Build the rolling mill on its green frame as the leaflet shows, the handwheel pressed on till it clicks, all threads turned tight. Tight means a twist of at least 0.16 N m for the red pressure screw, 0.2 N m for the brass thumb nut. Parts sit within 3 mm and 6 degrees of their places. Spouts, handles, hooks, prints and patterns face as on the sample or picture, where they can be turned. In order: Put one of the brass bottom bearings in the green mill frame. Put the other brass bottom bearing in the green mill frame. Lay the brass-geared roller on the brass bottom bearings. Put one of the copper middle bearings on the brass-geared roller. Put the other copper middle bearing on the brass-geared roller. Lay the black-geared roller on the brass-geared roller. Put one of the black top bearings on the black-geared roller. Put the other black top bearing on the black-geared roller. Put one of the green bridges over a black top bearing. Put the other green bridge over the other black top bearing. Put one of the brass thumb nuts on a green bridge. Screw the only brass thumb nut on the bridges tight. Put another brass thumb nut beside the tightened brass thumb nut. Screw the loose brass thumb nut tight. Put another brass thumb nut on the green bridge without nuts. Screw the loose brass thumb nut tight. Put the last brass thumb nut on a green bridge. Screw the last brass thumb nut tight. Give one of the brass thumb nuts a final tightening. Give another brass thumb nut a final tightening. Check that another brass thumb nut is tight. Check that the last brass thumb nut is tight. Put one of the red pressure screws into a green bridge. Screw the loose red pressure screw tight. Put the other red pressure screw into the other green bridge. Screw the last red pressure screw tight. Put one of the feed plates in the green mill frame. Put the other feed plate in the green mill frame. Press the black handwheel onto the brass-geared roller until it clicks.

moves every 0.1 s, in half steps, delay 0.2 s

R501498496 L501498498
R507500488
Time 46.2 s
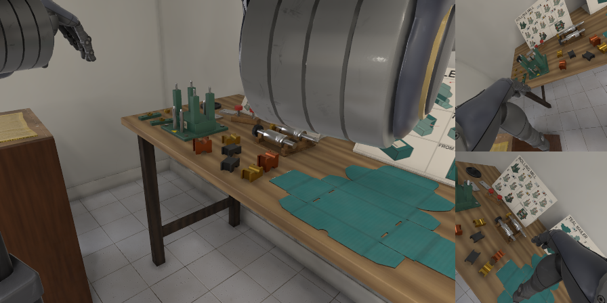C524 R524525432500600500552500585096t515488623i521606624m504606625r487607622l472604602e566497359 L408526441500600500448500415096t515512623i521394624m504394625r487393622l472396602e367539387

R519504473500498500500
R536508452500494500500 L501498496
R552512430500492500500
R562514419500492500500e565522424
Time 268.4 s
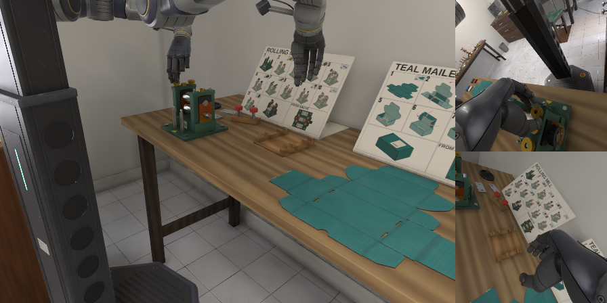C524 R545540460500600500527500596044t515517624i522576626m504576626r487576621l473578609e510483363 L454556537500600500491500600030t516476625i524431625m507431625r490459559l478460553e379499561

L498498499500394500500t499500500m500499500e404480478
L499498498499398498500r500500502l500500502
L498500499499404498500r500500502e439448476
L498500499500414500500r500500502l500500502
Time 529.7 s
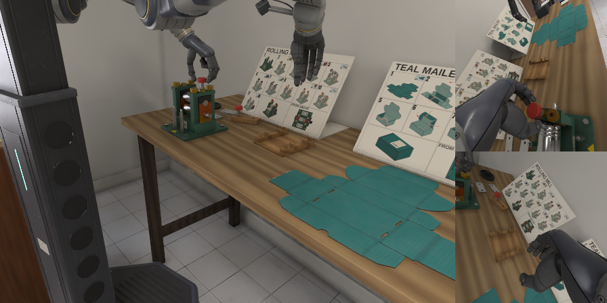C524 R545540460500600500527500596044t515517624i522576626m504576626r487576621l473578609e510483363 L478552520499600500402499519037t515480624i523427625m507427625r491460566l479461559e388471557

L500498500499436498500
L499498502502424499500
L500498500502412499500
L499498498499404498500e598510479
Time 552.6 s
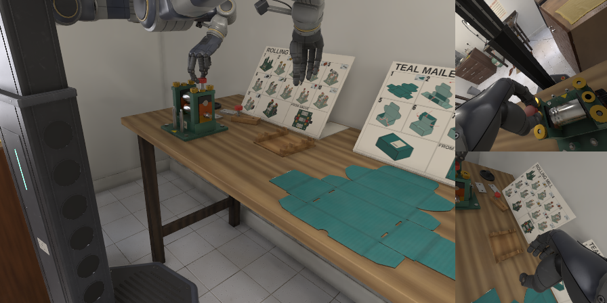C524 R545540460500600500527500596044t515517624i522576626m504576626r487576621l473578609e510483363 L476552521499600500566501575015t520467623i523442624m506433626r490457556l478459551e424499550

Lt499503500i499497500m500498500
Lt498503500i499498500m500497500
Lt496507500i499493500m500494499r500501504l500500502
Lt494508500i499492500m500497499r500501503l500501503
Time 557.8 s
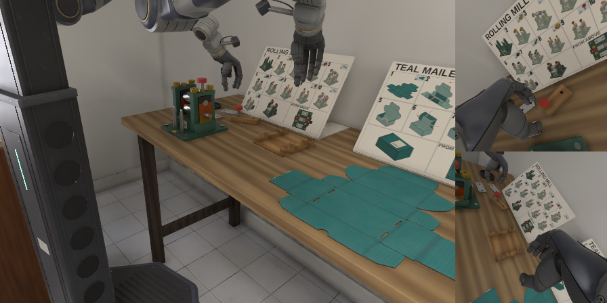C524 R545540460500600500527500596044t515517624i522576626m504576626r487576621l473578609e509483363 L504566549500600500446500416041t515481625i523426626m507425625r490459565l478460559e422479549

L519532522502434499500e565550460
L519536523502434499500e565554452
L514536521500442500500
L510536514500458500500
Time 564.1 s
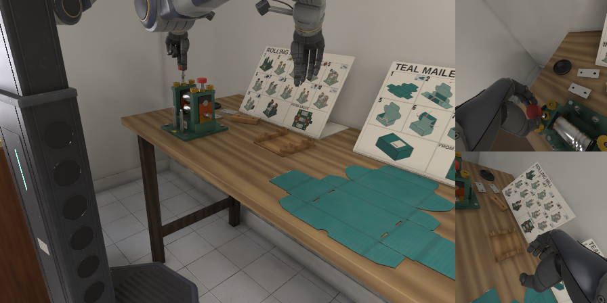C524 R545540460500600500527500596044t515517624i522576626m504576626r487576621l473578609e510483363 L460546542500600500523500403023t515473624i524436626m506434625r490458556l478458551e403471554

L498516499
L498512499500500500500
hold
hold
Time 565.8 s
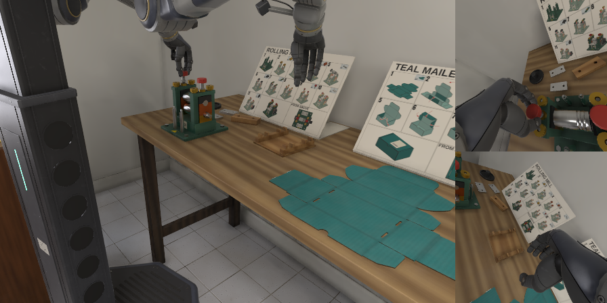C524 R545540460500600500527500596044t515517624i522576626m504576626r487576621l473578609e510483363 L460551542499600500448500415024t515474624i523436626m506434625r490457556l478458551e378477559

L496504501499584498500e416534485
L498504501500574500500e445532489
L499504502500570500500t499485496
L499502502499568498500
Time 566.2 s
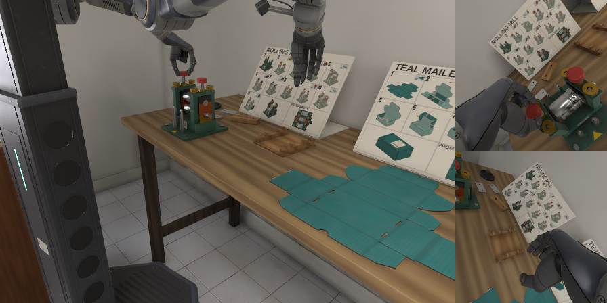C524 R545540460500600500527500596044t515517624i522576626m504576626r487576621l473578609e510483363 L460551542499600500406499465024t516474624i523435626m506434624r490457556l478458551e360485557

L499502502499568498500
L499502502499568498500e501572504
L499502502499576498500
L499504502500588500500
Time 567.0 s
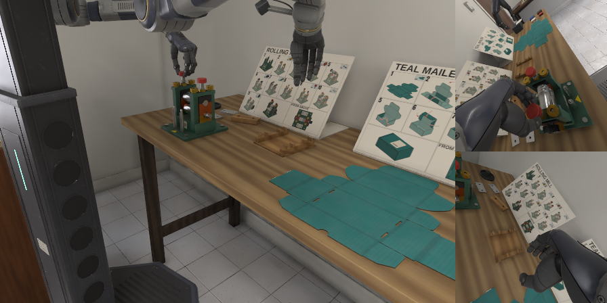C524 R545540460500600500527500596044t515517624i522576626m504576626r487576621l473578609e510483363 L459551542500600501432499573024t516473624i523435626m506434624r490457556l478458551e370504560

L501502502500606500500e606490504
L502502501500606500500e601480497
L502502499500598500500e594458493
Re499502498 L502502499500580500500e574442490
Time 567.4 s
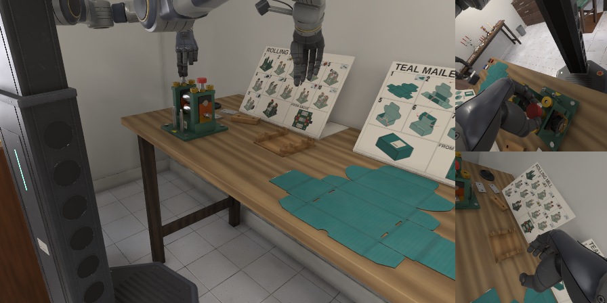C524 R545540460500600500527500596044t515517624i522576626m504576626r487576621l473578609e510483363 L459551542500600500494500600024t516473624i524435626m507433625r490457556l478458551e386504561

L502502499500556500500t498486496e551448489
L502502499500528500500
hold
hold
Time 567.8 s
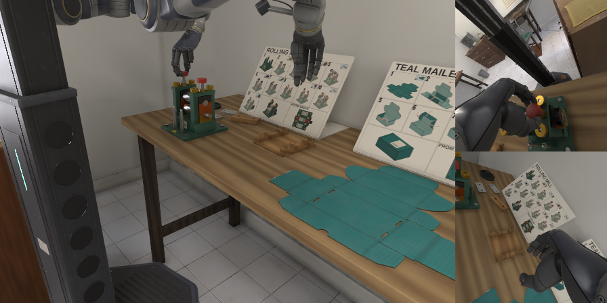C524 R545540460500600500527500596044t515517624i522576626m504576626r487576621l473578609e510483363 L459551543500600500553500585024t515473624i524435626m507433625r490457556l478458551e403493559

hold
L501502498
Le501526502
Le500546500
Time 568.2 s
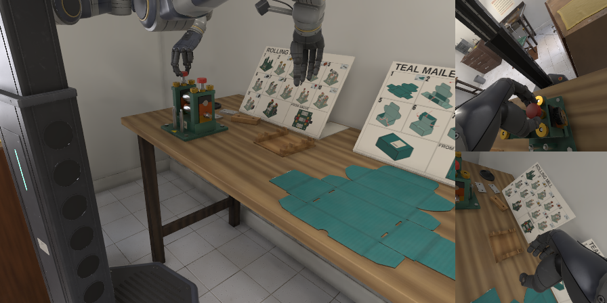C524 R545540460500600500527500596044t515517624i522576626m504576626r487576621l473578609e510483363 L459551543500600500554500584024t515472624i524435626m507433625r490457556l478458551e403493559

Le504546499
Lt499489497i499509497e503542497
L501500498502496499500t499495499i499504499m500502499
L499500496500492500500t500501500i500499500m500499500
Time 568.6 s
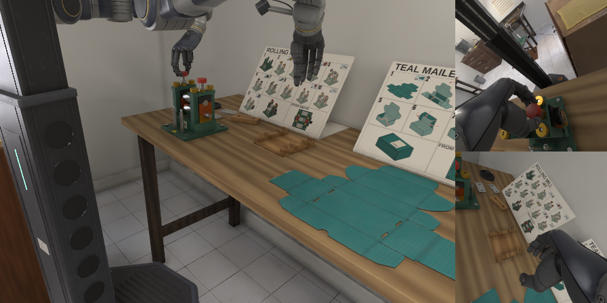C524 R545540460500600500527500596044t515517624i522576626m504576626r487576621l473578609e510483363 L459551543500600500554500584024t515473624i524435626m507433625r490457556l478458551e403502559

L499500496499482498500t500502500i500498500m500498500e487496504
L499498496499470498500t500503500i500497500m500497500
L498498499500442500500t500503500i499496500m500496500
L498500499500414500500t500504500i499494500r500500503l501502502e423516508
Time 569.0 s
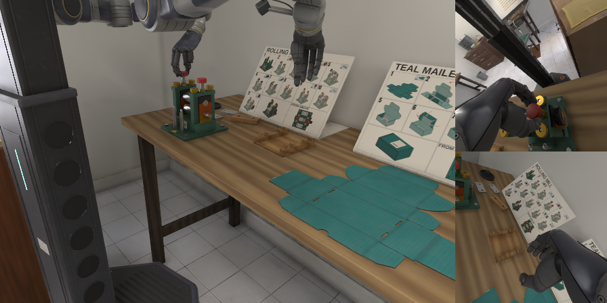C524 R545540460500600500527500596044t515517624i522576626m504576626r487576621l473578609e510483363 L460551542500600500545500589028t515475624i524432626m507431625r490457556l478458551e399503560

L496500499499400498500t500503500r500501504l501502503
L496498499499396498500i500498499r500502507l500502506e398514499
L496498499499396498500
L498498499500398500500r500499503e404504487
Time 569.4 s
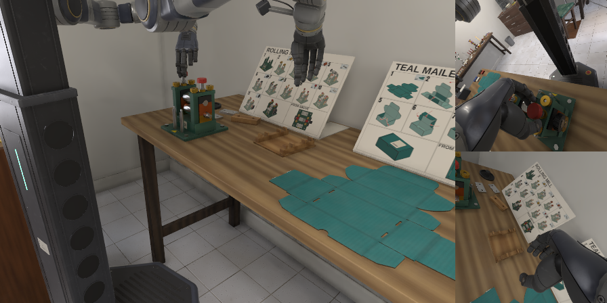C524 R545540460500600500527500596044t515517624i522576626m504576626r487576621l473578609e509483363 L460551542500600500492500600036t515479624i523427626m507428625r490458558l479460553e386506561

L498498499500396500500m499500500r500500502l501500502
L498498499500396500500r500500502e422476482
L498498499499408498500r500501502l501500502e439458485
L499500498499420498500
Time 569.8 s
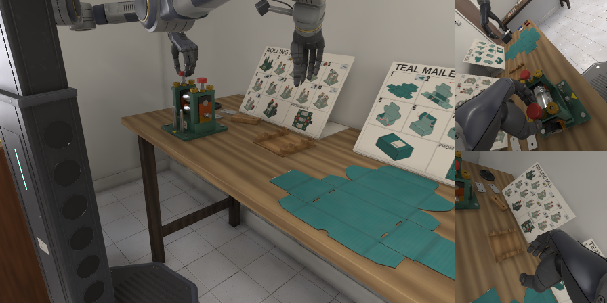C524 R545540460500600500527500596044t515517624i522576626m504576626r487576621l473578609e509483363 L459551542499600501423499564037t515479624i523427625m507428625r490459564l478461558e365506559

L499500498499424498500r500501501e484442494
L499498498499428498500e501432498
L498500499500430500500
L499500498500428500500
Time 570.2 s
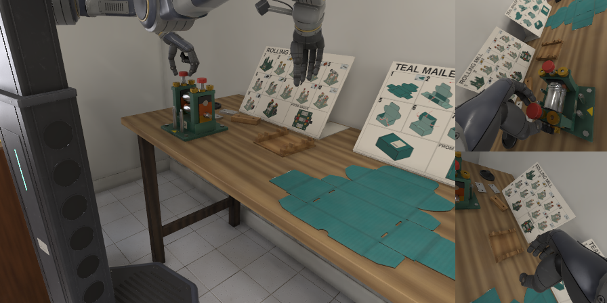C524 R545540460500600500527500596044t515517624i522576626m504576626r487576621l473578609e510483363 L459551542500600500400500499037t515479624i523427625m506428625r490460566l479461560e357491556

L499498498500422500500
L500498500499416498500e568498519
L501498502499408498500
L500498500500402500500e614504518
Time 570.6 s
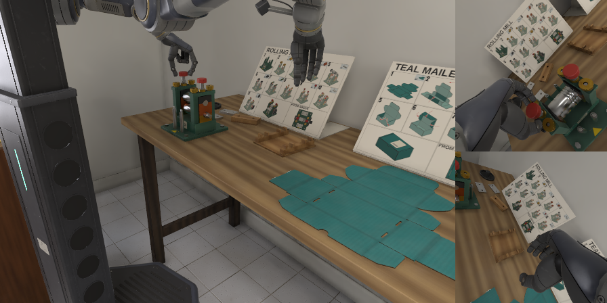C524 R545540460500600500527500596044t515517624i522576626m504576626r487576621l473578609e510483363 L459551542499600500412499453037t515479624i523427625m506428625r490460566l479461560e363488558

L500498500500396500500e629508507
L498500499501394502500e628494495
L497500497501406502500e608464485
L498498499501424502500e581444478
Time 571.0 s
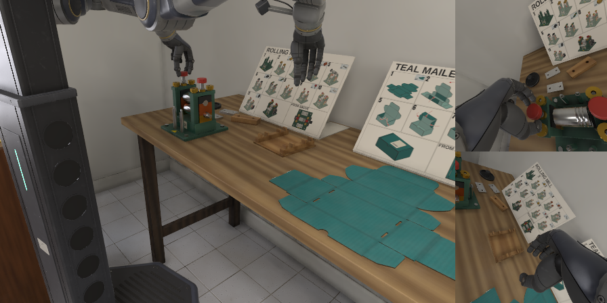C524 R545540460500600500527500596044t515517624i522576626m504576626r487576621l473578609e510483363 L460551542501600500475500403037t515479624i523427625m506428625r490460566l479461560e392488561

L496498499501450502500e551456481
L496500499500478500500
hold
hold
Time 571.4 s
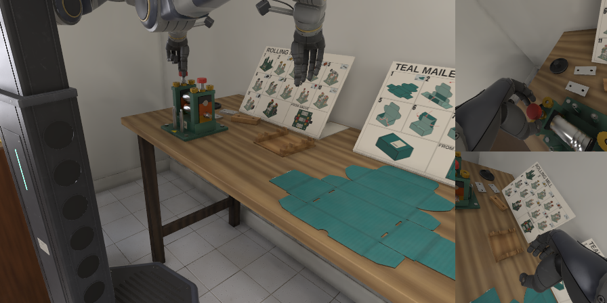C524 R545540460500600500527500596044t515517624i522576626m504576626r487576621l473578609e510483363 L459551542500600501523501403037t515479624i523427625m506428625r490460566l479461560e403480557

hold
Lt500495500i500504500m500504500
hold
L498498499m500504500
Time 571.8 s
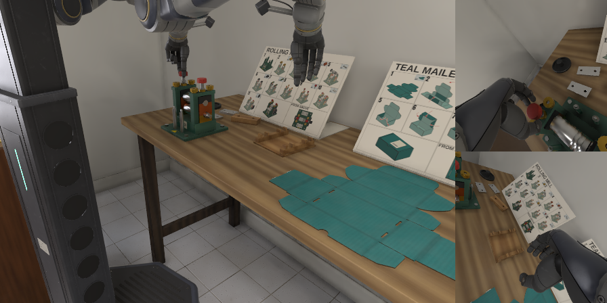C524 R545540460500600500527500596044t515517624i522576626m504576626r487576621l473578609e510483363 L459551542500600500523500403037t515479624i523427625m506428625r490460566l479461560e403480557

Lt500496500i500503500m500504500
Li500503500m500505500
Lt500501500i500504500m501500500
Li500504500m500499500
Lt501495499i500499500m500503499
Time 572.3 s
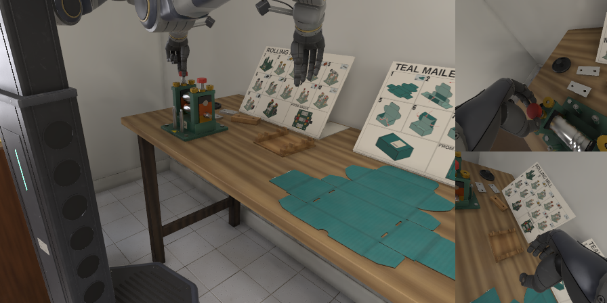C524 R545540460500600500527500596044t515517624i522576626m504576626r487576621l473578609e510483363 L459551542500600500523500403027t515475624i524433625m506432626r490460566l479461560e403480557

Lt501490498i500502499m500506498r500499498l500500498
Lr500500497
L498500501500502500500t501491498i499504499r500500497l501500497
L498500501500506500500t501491498i499504499m500506498r500500497
L498498501500516500500t501490498r500500497l501499497
L498498501500528500500r500500497e480488502
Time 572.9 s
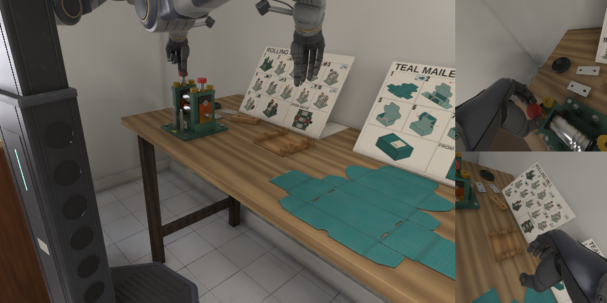C524 R545540460500600500527500596044t515517624i522576626m504576626r487576621l473578609e510483363 L459551542500600500521500402025t515473624i523433625m507433625r490460563l479461557e403480557

L498500501498552501500t500490498r500500497l500500498
L498500501498582501500r500499497l500500498e417482510
L496500499499598498500e395482504
L496500499499600498500r500499498l500499498e382504502
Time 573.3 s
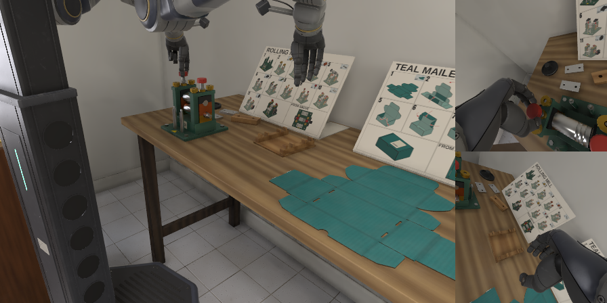C524 R545540460500600500527500596044t515517624i522576626m504576626r487576621l473578609e510483363 L460551542499600499481499402025t515474624i523434625m507434625r490460559l479460554e393477558

L498500499500594500500t500487497i500504499e384532501
L498500499499584498500t499486496i500505499m499507498r499499499
L498500499499578498500r499499499l500499499e411538489
L498500499500574500500
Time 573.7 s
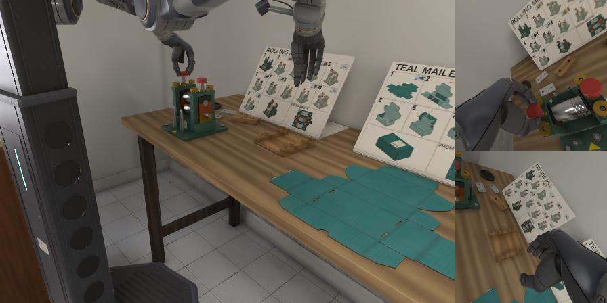C524 R545540460500600500527500596044t515517624i522576626m504576626r487576621l473578609e510483363 L459551542499600500422499437024t516473624i524433625m506434625r490459557l479459552e369480558

L498500501500570500500r500499499
L498500501499568498500
L498500501499566498500
L500500500499566498500e493562504
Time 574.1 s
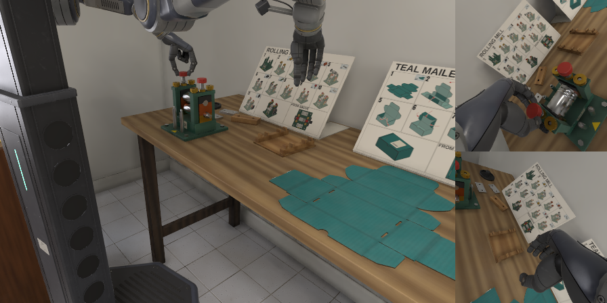C524 R545540460500600500527500596044t515517624i522576626m504576626r487576621l473578609e510483363 L459551542500600500401500486024t516472624i524434625m506434625r490458556l478458551e358485556

L500500500500568500500
L498500501500576500500
L500500500501590502500
L499500498501600502500e575542520
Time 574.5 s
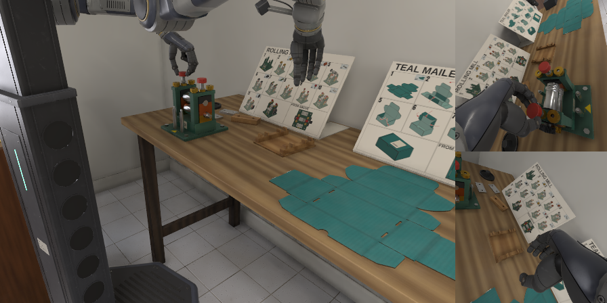C524 R545540460500600500527500596044t515517624i522576626m504576626r487576621l473578609e510483363 L459551542500600500407500537024t516473624i524434625m506434625r490458556l478458551e359498557

L499500498498604501500
L499500498498604501500t497487497r500499500e599508517
L499498498501606502500
L499498498501606502500e612490504
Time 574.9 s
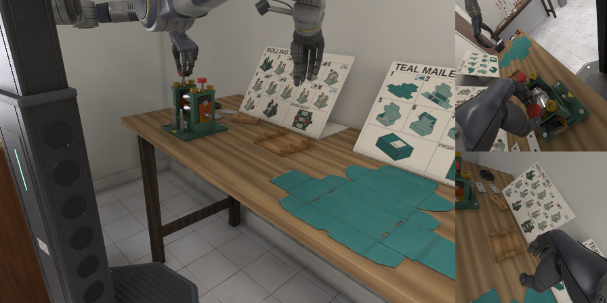C524 R545540460500600500527500596044t515517624i522576626m504576626r487576621l473578609e510483363 L459551543501600500458501591024t516472624i524433625m506434625r490457556l478458551e375504561

L499500496501606502500e608478497
L499498496501596502500e594456493
L499498496501580502500e574440489
L497498497501554502500e551450489
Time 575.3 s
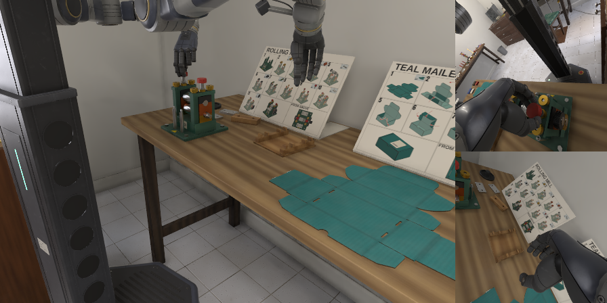C524 R545540460500600500527500596044t515517624i522576626m504576626r487576621l473578609e510483363 L459551543501600500532500595024t516472624i524433625m506434625r490457556l478458551e396499560

L497498497501524502500
Lt496488496
L497498497501502502500
hold
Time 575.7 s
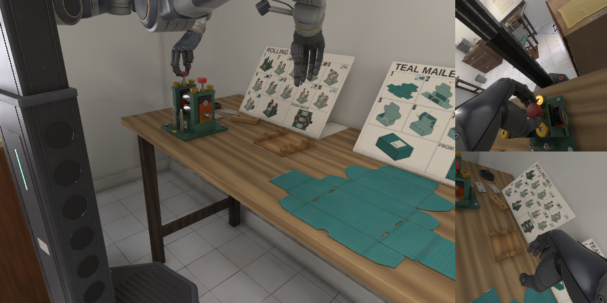C524 R545540460500600500527500596044t515517624i522576626m504576626r487576621l473578609e509483363 L459551543501600500553500585024t516472624i524433625m506434625r490457556l478458551e402493559

hold
Le500516500
Le502532501
L499498496500500500500t499491498i499503499m501505498e502534499
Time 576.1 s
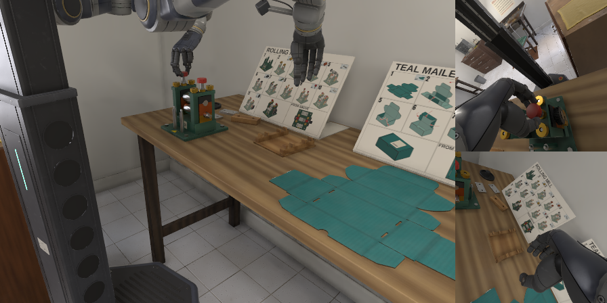C524 R545540460500600500527500596044t515517624i522576626m504576626r487576621l473578609e509483363 L459551543500600500554500584024t514473624i524434625m506434625r490457556l478458551e402494559

L499498496500496500500t500498500i500501500m500501500
L499500496502488499500t500501500i500499500m500499500
L499500496502478499500t500502500i500497500m499498500
L498500499500460500500t500503500i500496500m500496500
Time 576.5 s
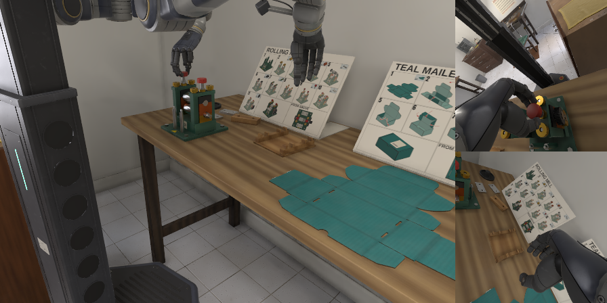C524 R545540460500600500527500596044t515517624i522576626m504576626r487576621l473578609e509483363 L459551542501600500550500586026t514474624i524433625m506433626r490457556l478458551e401498559

L496500501500430500500t500503500i500496500m500495500e442512509
L494500500500406500500t500503500i500498500e413506509
L494500500500398500500i500499500m500498500r500500503l500500502
L496500499500396500500i500499500r500502506l500501503e399510497
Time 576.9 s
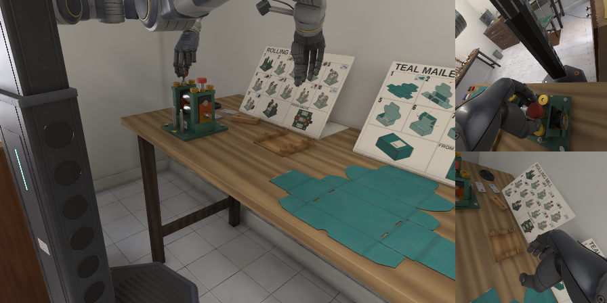C524 R545540460500600500527500596044t515517624i522576626m504576626r487576621l473578609e509483363 L460551542500600501513499599033t514477624i524429625m506428626r490457556l478458551e394500561

L498498499499396498500t501501500r500501503l501503504e399496490
L498498499499398498500r500502505l501502505
L498500499500398500500r500501505l500500503e418470483
L498498499499400498500l500500503
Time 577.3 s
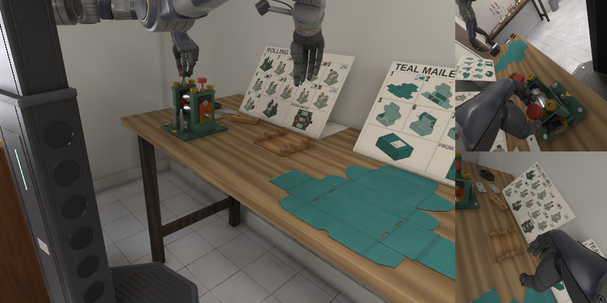C524 R545540460500600500527500596044t515517624i522576626m504576626r487576621l473578609e509484363 L459551542500600500432499573036t515479624i524428625m506427626r490459561l479461556e368500560

L498498499499414498500e459434483
L498500499499428498500
L499500498500434500500l501500501e495438491
L499500496500436500500e506482498
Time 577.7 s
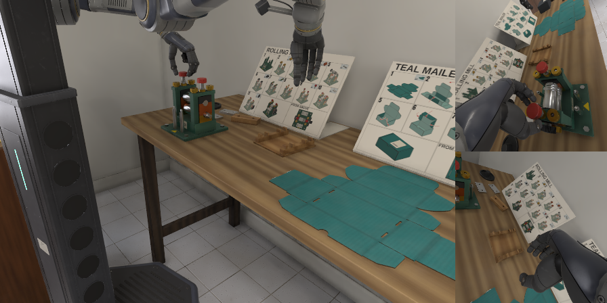C524 R545540460500600500527500596044t515517624i522576626m504576626r487576621l473578609e510483363 L459551542500600500401500516036t515479624i524428625m506427626r490459565l478461559e358486556

L499500496500436500500l500500501e511524507
L498498501499434498500e516552512
L499498502499428498500e532544516
L499498502500420500500
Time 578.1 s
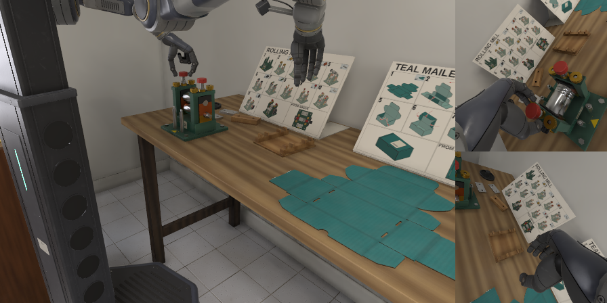C524 R545540460500600500527500596044t515517624i522576626m504576626r487576621l473578609e510483363 L459551542500600500405500469036t515479624i524428625m506427626r490459566l479461560e359489557

L500498500500410500500
L502498499502402499500
L499498498502398501500e633502511
L498500499501396502500e631486499
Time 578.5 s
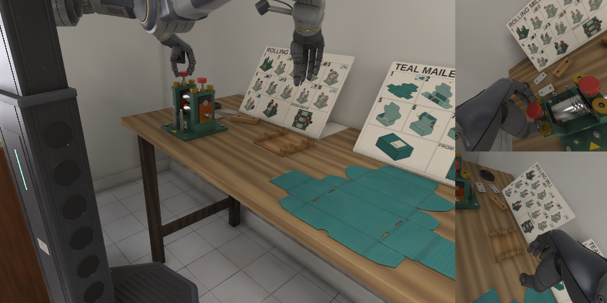C524 R545540460500600500527500596044t515517624i522576626m504576626r487576621l473578609e509484363 L459551542501600500444500417036t515479624i524428625m506427626r490459566l478461560e377493561

L498500499501402502500e615452487
L498500499501420502500e589434478
L498496499501444502500e558444479
L498496501500472500500
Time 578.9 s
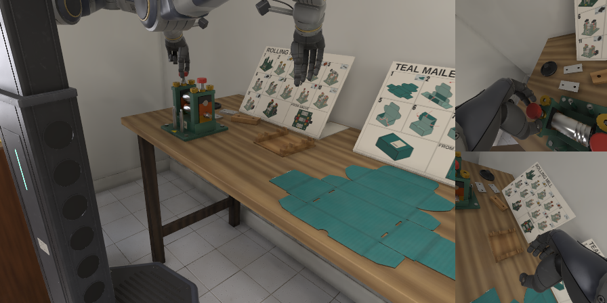C524 R545540460500600500527500596044t515517624i522576626m504576626r487576621l473578609e510483363 L459552542500600500511500401036t515479624i524428625m506427626r490459566l478461560e400484559

L496498501
hold
hold
hold
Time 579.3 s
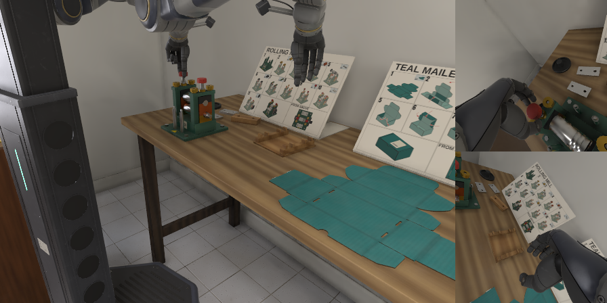C524 R545540460500600500527500596044t515517624i522576626m504576626r487576621l473578609e510483363 L459551542500600500524500403036t515479624i524428625m506427626r490459566l478461560e403481557

hold
hold
L498500499
hold
L498500501
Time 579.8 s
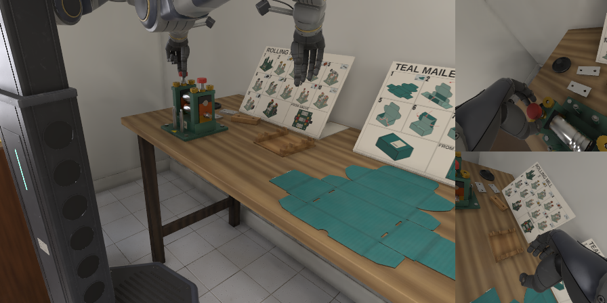C524 R545540460500600500527500596044t515517624i522576626m504576626r487576621l473578609e510483363 L459551542500600500523500403036t515479624i524428625m506427626r490459566l478461560e404481557

hold
Lt500497500i499502500m501504499
Lt500495500i499504500m501506499
Li500504500m500505500
Lt500496500i500504500m500504500
